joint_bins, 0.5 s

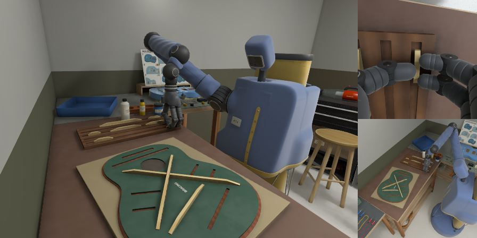R joints 145 47 -114 139 -71 36 97, 485 -198 18, 1 6 -100, 9 99 6, 2, tips 0 -14 157, 15 11 159, -15 11 159. Torso joints 346. Base. Camera 1038 541 377, -60 -73 -33, -78 62 3

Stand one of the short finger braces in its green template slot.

130 128 129 127 127 131 127 0 128 130 128 128 126 128 128 127 128 128 128 128 128
